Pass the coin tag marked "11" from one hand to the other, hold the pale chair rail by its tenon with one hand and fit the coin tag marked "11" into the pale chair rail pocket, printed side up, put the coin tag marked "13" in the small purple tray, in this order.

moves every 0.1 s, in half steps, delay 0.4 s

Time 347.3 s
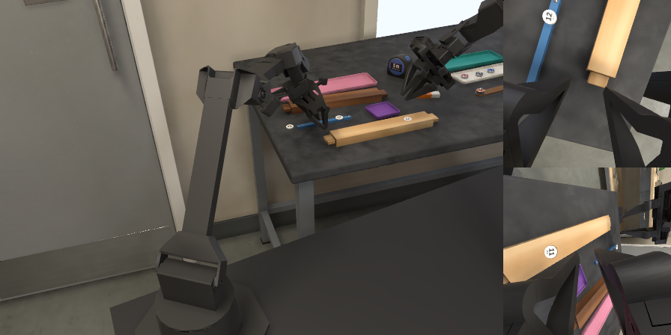C534 R585633517425561476441421485020 L534644506535593514535501406042

R454460505 L474490538
R473468502501492511500
hold
R490476500 L503472512
L501472511
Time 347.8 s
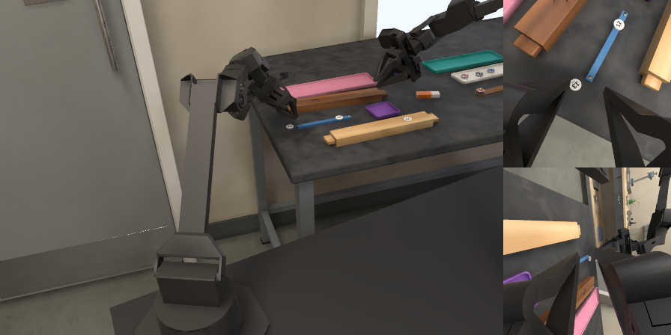C534 R569624520421545459460411480020 L518646523544586525550500413042

hold
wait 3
L509486515507498498488
L515500519
L520520520506496499500
L522528514
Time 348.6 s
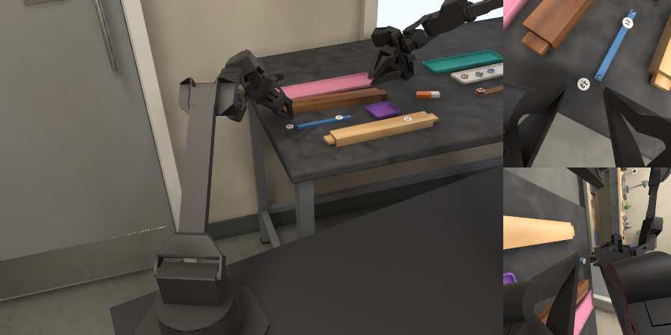C534 R566623520421542456463409480020 L516647524545586525550499414042

L520524510504498498500
L514512508
L506506505
L505498504503500500500
hold
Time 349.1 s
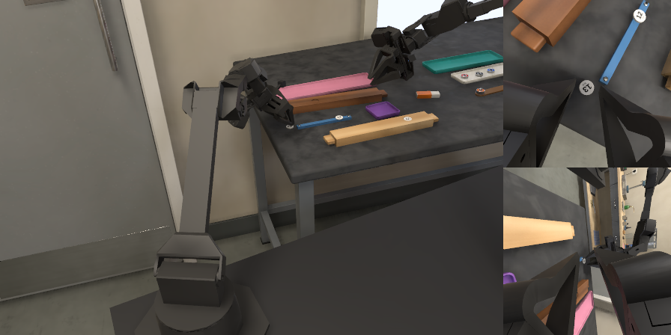C534 R566623520421542456463409480020 L518654526544586526552500414030

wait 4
L505498504503500500485
hold
hold
L504496501502502501494
hold
hold
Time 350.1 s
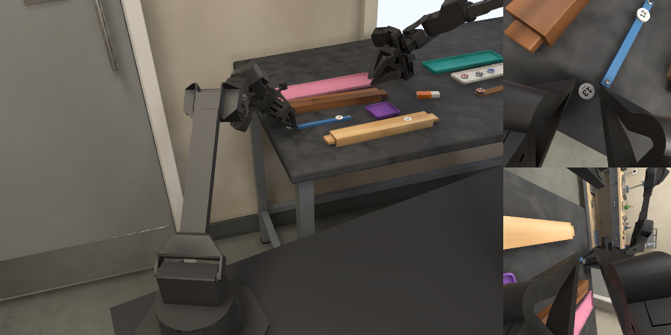C534 R566623520421542456463409480020 L518655526545585527552500415019

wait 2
R484480498 L506448505508500499500
R474480495 L512400504514500495500
R465482490 L535362491517502488500
R458482485501500506500 L564330473523504477500
R454482485 L595338452527506465500
R454480485 L617364436529508459500
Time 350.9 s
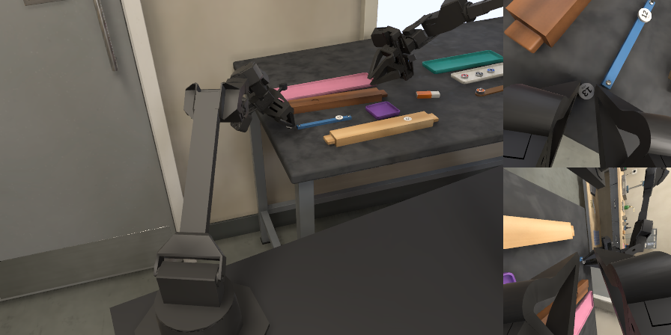C534 R566623520421542456463409479020 L518655526545585527552500415019

R453480486 L626388428530506455500
R455480486 L623398428529504456500
R460480487 L602408440526502462500
R467480490 L578418454522500469500
L546432473517500478500
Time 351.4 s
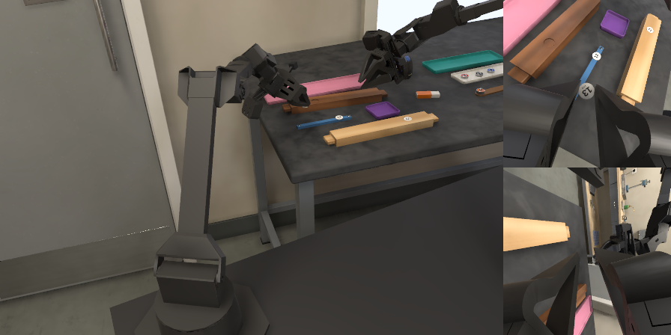C534 R560624517421542456463409480020 L531637519559574534550501413019

R484478498
hold
hold
hold
hold
